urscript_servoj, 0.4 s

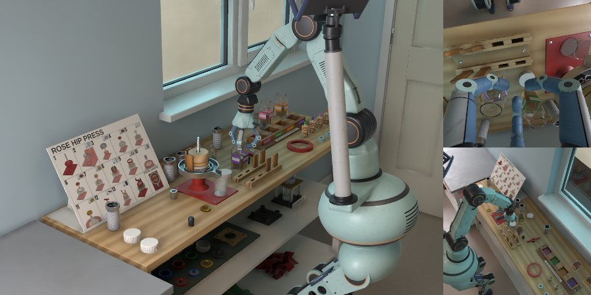R joints -2 15 119 7 36 -55, 398 36 125, 2 8 -100, 63 77 8, 28, tips 0 -22 133, 19 11 132, -19 11 132. Torso joints 240. Base. Camera -819 1816 1041, 55 -74 -39, -80 -60 1
servoj([-0.0370, 0.2582, 2.0738, 0.1291, 0.6266, -0.9572])
rq_move(204)
set_thumb([0.000, -0.022, 0.133])
set_index([0.019, 0.011, 0.132])
set_middle([-0.019, 0.011, 0.132])
set_torso([0.240])
set_base([0.000, 0.000, 0.0000])

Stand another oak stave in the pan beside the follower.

servoj([0.0753, 0.2370, 2.2187, 0.0838, 0.5155, -0.4531])
set_index([0.020, 0.011, 0.133])
